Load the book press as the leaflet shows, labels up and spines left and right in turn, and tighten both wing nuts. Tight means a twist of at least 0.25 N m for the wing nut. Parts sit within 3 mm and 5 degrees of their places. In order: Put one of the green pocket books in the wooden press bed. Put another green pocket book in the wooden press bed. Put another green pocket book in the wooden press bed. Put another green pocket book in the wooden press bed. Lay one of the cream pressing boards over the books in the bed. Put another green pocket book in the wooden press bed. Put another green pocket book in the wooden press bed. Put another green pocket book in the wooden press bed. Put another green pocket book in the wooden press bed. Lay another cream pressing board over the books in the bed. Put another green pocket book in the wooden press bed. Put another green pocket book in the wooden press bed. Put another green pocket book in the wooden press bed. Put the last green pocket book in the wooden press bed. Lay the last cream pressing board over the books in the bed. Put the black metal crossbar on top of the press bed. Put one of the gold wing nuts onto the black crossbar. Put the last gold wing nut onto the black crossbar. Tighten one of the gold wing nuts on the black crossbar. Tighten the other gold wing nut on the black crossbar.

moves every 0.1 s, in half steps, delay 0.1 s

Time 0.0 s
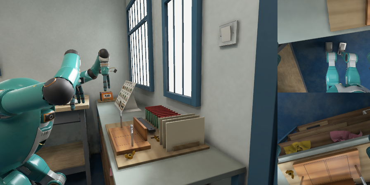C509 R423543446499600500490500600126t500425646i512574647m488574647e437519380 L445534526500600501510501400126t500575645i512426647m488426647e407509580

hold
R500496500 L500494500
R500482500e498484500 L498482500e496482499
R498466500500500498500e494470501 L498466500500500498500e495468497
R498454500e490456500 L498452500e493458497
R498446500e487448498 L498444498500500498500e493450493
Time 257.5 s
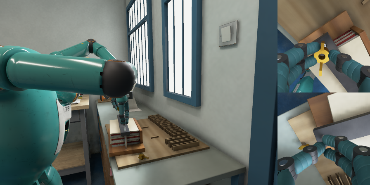C509 R485560419500600500505500600000t500494645i512506647m488506646e492508345 L473560484500600500591500458013t500515645i512486647m488483646e426462525

Rt500513494i500490496m500490496
hold
Rt500510495
hold
R500498500t500509495m500493497
R502482499500504500500t500501498i500500499m500500499
R505466495500512500500t500485501i500514501m500514501
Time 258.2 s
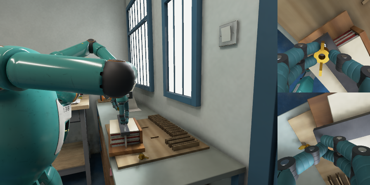C509 R485558419500600500506500600000t500497644i512504646m488504645e492508345 L473560484500600500591500458013t500515645i512486647m488483646e426462525

R516472488500538500500t500480501i500521501m500521501
R526486480500566500500t500478502i500522501m500522501
R532496474501580498500t500484501
R533500472501584498500e498494470
R532512474500584500500
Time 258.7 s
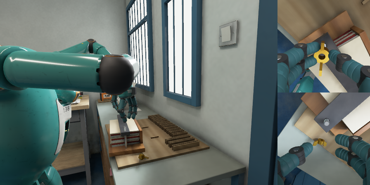C509 R492554414500600500561500579037t500472646i512527647m488527646e491505339 L473560484500600500591500458013t500515645i512486647m488483646e426462525

R532524474500584500500
R532538474501582498500i500501500
R530550473501578498500
R525568476501568498500
R521580483501554498500
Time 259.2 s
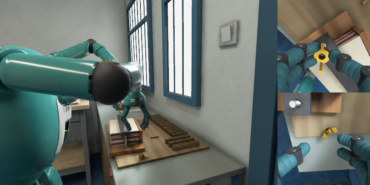C509 R501568406500600500599500512040t500471646i512528647m488528646e489512333 L473560484500600500591500458013t500515645i512486647m488483646e426462525

R513584491500532500500
R505580495500514500500
R501566498e492526500
R498546499
R500522500
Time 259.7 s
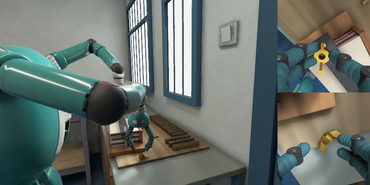C509 R502585405500600500600500501040t500471646i512528647m488528646e487521333 L473560484500600500591500458013t500515645i512486647m488483646e426461525

hold
hold
hold
R506498493500516500500t500497500i500503500m500504500
R515496483500534500500t500496500i500504500
R526494472502556499500t500490500i500510500m500510500
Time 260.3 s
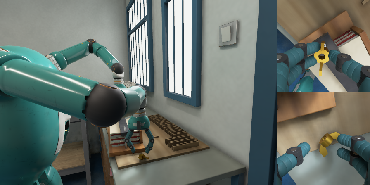C509 R503586404500600500600500493042t500470646i512529647m488529646e486522332 L473560484500600500591500458013t500515645i512486647m488483646e426462525

R535494464502572499500t500492500i500508500
R535498462500578500500
R535506464500576500500
R526514474501556498500e495504486
R513522485501532498500
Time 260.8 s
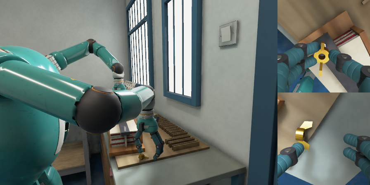C509 R513586395500600500572500431059t500461646i512537647m488538646e484523326 L473560484500600500591500458013t500515645i512486647m488483646e426462525

R505524495500514500500
R502524499
R500516500
hold
R497500503
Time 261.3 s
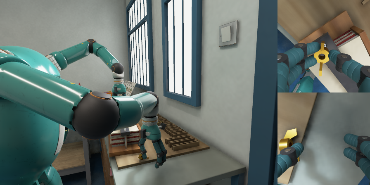C509 R513591394500600500567500426059t500461646i512538647m488538646e483525326 L473560484500600500591500458013t500515645i512486647m488483646e426462525

R493500509
R491500510
R492498508
R492496506
R493496509
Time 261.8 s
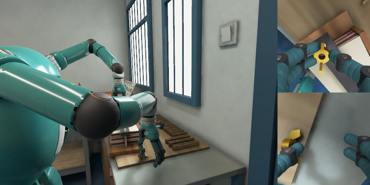C509 R512591396500600500567500426059t500461646i512538647m488538646e484526327 L473560484500600500591500458013t500515645i512486647m488483646e426462525

R493496509
R494496507
R494494507
R494494507
R495498505
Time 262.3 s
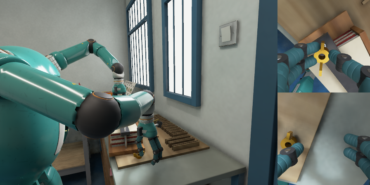C509 R510589398500600500568500426059t500461646i512538647m488538646e484526328 L473560484500600500591500458013t500515645i512486647m488483646e426462525

R497498503
R498484501
R497466503
R493450509
R490444512
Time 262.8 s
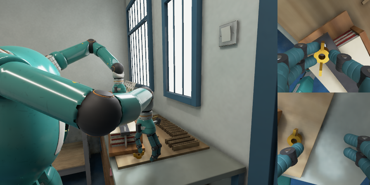C509 R509583399500600500568500426059t500461646i512538647m488538646e485523328 L473560484500600500591500458013t500515645i512486647m488483646e426462525

R485440517
R482440520t500503500i500497500m500497500
R479450523500500500500t500504500e510474515
R476464527t500503500i500497500
R474482528t500505500i500495500m500495500
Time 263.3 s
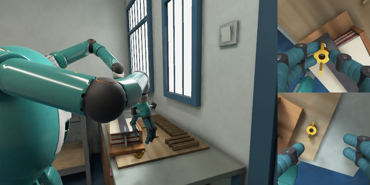C509 R504569404500600500568500426055t500464646i512536647m488536646e488517332 L473560484500600500591500458013t500515645i512486647m488483646e426461525

R476498527t500505500i500495500m500495500
R485504517t500505500i500495500m500495500
Rt500504500i500495500m500495500
Rt500503499i500497499m500498500
Rt500508498i500494499m500494499
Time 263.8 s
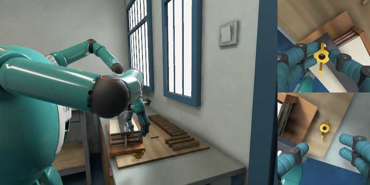C509 R500568409500600500568500426042t500470646i512529647m488529646e488517335 L473560484500600500591500458013t500515645i512486647m488483646e426462525

Rt500503500i500498500m500499500
Rt500499500i500500501
Rt500498501i500501501m500501501
R504500495497512497500m500499500
R508498486490526493500t500501500i500498499m500497500
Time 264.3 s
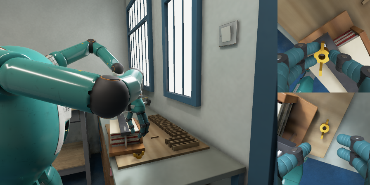C509 R500568408500600500567500426038t500472645i512527647m488528647e488517335 L473560484500600500591500458013t500515645i512486647m488483646e426462525

R510498480484540489500t500503499i500496499
R511502476481550486500t500502500i500498500
R508516479486538490500t500504500i500497500m500498500
R503530488491520495500t500499500i500501500m500500501
R502536494496508499500t500499500i500501500m500500501
